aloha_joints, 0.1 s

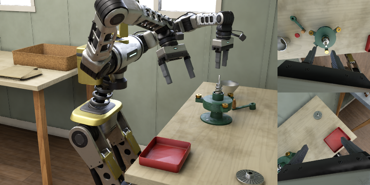R joints 149 32 -117 128 106 -82 -68, 366 -152 1092, 44 -25 -86, -50 -87 0, 110. L joints 116 42 -99 90 109 -99 -154, 465 207 1068, 0 1 -100, -38 -93 -1, 48. Torso joints 374. Base. Camera 638 -1287 1425, -34 88 -32, 93 36 0
[2.020, 0.730, -1.724, 1.575, 1.902, -1.725, -2.683, 0.43, 2.601, 0.561, -2.046, 2.230, 1.853, -1.433, -1.182, 1.00, 0.374, 0.000, 0.000, 0.000]

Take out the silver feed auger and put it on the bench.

[1.933, 0.747, -1.760, 1.658, 1.838, -1.608, -2.741, 0.43, 2.600, 0.562, -2.048, 2.233, 1.850, -1.430, -1.178, 1.00, 0.376, 0.000, 0.000, 0.000]
